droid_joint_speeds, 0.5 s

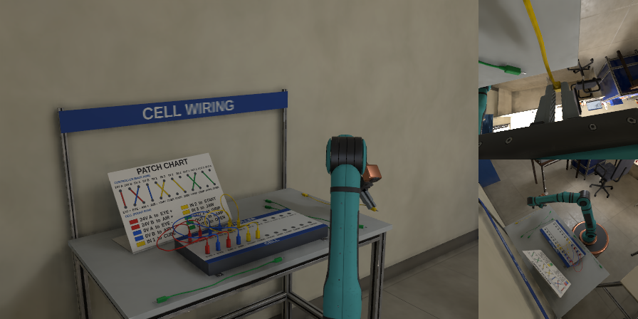R joints 48 18 92 -33 104 136, 406 -559 70, -73 3 -69, -4 -100 0, 11. Camera -681 878 694, 79 -57 -24, -59 -81 -2

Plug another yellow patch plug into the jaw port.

[0.02, -0.18, -0.37, 0.31, 0.06, -0.28, 1.00]
